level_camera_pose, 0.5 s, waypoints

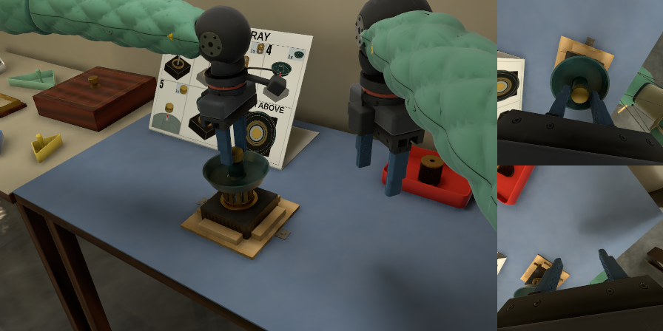R 162 373 527, 0 100 0, 31 0 -95, 68. L -54 414 675, 0 100 0, -49 0 -87, 38. Base. Camera 570, -4 55 83, 100 7 0
R540593382500600500531500405068 L486603419500600500451500413038 B500500500

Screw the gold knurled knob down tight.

R541593382500600500531500405068 L486603419500600500556500417038
